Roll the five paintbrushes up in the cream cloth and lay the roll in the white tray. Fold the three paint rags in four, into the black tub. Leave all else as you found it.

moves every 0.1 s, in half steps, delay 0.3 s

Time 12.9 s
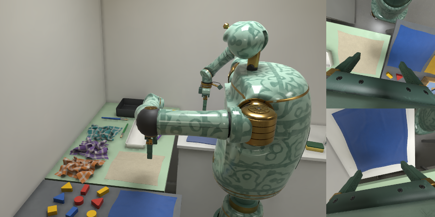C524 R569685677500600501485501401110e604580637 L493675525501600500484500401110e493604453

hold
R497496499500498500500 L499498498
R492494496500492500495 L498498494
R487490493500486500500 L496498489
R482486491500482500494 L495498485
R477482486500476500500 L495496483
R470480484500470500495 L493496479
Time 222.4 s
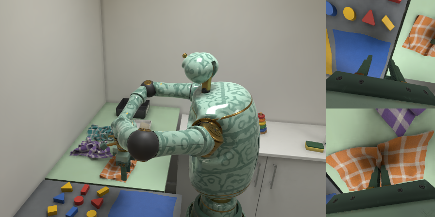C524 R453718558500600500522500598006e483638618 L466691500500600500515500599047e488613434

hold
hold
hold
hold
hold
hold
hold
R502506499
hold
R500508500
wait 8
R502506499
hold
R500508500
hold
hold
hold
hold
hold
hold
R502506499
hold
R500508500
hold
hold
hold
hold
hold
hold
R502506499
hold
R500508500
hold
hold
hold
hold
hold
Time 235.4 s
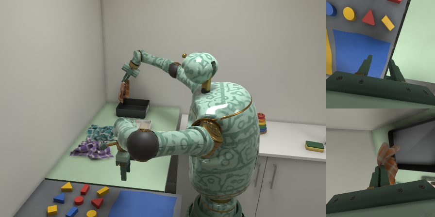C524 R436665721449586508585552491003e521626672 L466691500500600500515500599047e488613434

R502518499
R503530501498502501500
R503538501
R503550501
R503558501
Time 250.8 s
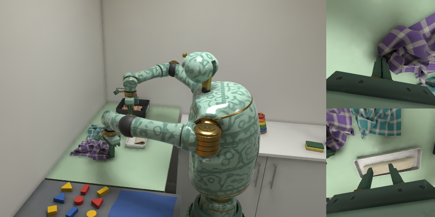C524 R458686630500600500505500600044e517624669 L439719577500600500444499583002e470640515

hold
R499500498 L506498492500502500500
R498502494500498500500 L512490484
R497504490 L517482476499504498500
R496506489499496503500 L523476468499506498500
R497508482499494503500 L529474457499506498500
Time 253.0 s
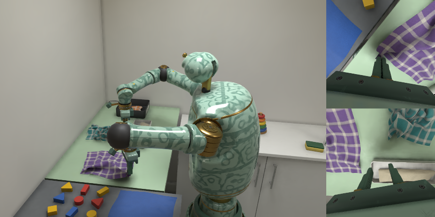C524 R452695607500600500482500598044e503627658 L468711531500600501464499593002e467624466

hold
hold
hold
R502498499
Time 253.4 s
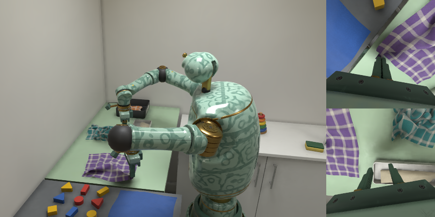C524 R451696605500600500480500598044e501628656 L470711527501600500466500594002e469624461

R506500494500502500500
R510502486500504500500
R516506476500508500500
R520508469500510500500
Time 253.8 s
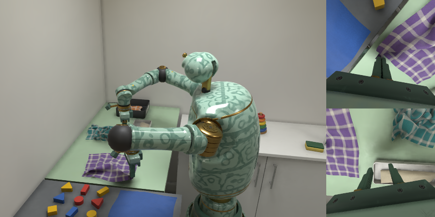C524 R452696605500600500480500598044e501628656 L470711527501600500466500594002e469624461

R528510462500512500500
R532512454500512500500
R537514444500516500500
R542516439498518501497
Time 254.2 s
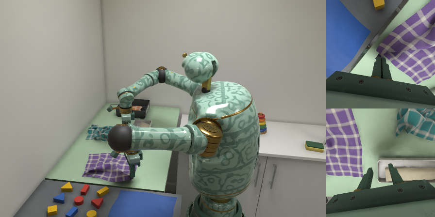C524 R456698599500600500487500599044e500629654 L470711527501600500466500594002e469624461

R545516436498518501500
R545518436500518500500
R542524439500518500500
R537532444500518500500
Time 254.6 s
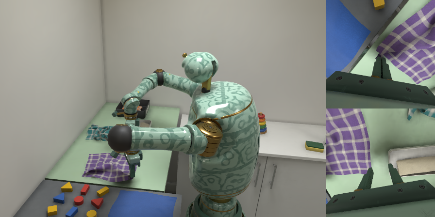C524 R463701588500600500498500600041e497632651 L470711527501600500466500594002e469624461

R532538454498514501500
R527540464498512501500
R516538478
R508534487500502500500
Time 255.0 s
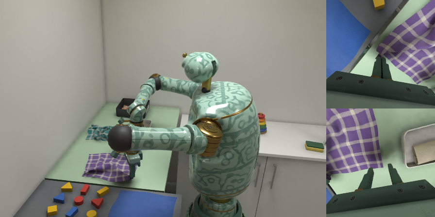C524 R471707576500600500511500599041e492637644 L470711527501600500466500594002e469624461

R505528494
R503520497
R502510499
hold
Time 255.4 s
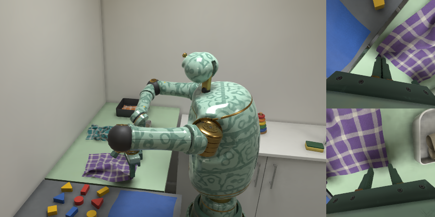C524 R474715572500600500515500599041e490643640 L470711527501600500466500594002e469624461

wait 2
R500502500
R499508498
R499512498
R499510498
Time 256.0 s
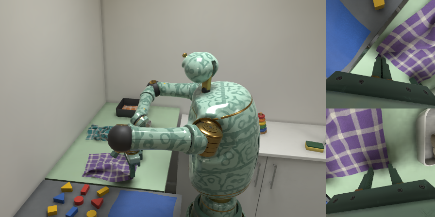C524 R474717572500600500515500599041e490645640 L470711527501600500466500594002e469624461

R500508500
hold
hold
hold
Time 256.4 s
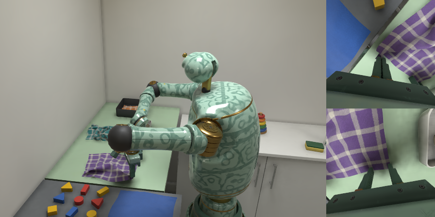C524 R474718571500600500515500599041e490646639 L470711527501600500466500594002e469624461

hold
hold
R500506500
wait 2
R502506499500500500494
hold
R502508499500500500495
R501508497
R501506497500500500495
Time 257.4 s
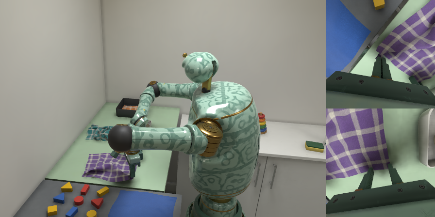C524 R474718571499600500515500599036e490646639 L470711527501600500466500594002e469624461

hold
R501508497499500498496
hold
R501506497500500500495
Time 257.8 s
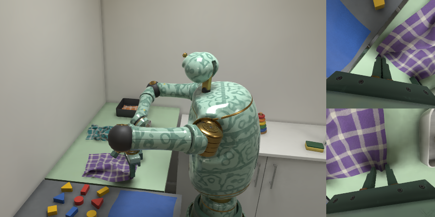C524 R474718571499600500515500599026e490646639 L470711527501600500466500594002e469624461

hold
R501506497500500500495
R501508497
R501508497499500498497
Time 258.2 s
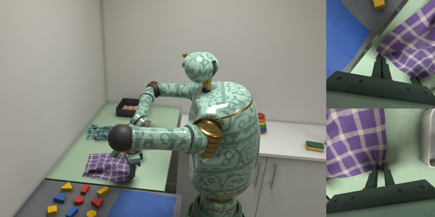C524 R474718570499600500515500599018e490646638 L470711527501600500466500594002e469624461

R501506496
R501506497500500500497
R501508497
R501508497
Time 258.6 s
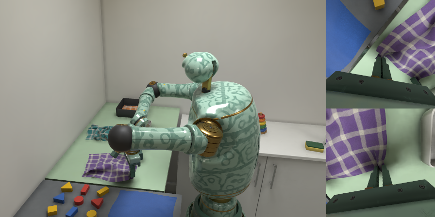C524 R473718570499600500515501599010e490646638 L470711527501600500466500594002e469624461

R501506496
hold
hold
hold
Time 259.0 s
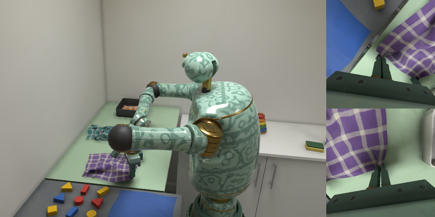C524 R473718570499600500515500599006e490646638 L470711527501600500466500594002e469624461

hold
R502508499
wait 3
R500502500500500500497
R502504499499500498500
hold
hold
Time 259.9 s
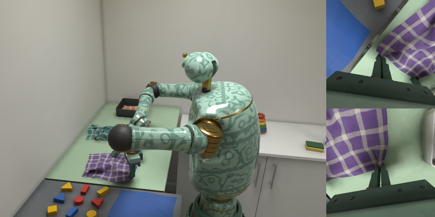C524 R473718569499600500515500599006e489646637 L470711527501600500466500594002e469624461

R502504499500500500497
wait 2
R503496501 L500494500500502500500
R503486503 L501488502501506502500
R504472505 L501482504501510502500
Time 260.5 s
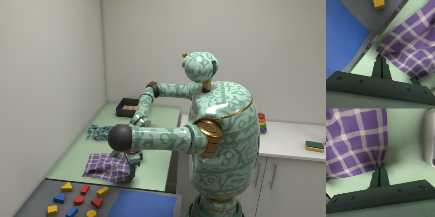C524 R473718569499600500515501599002e489646637 L470711527501600500466500594002e469624461

R506462506502500499500 L501476504498514501500
R507452510 L500468506498518501500
R507444510 L499462509500520500500
R510432512 L503452510500524500500
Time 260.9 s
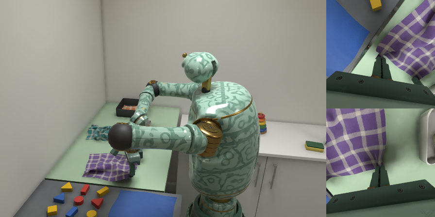C524 R474714570499600499515501599002e490644638 L470709527500600500471500596002e469622461

R512426513 L505444509501526502500
R514422512501500497500 L507436508501526502500
R516422512 L511430509500522500500
R516422510 L513426508499520498500
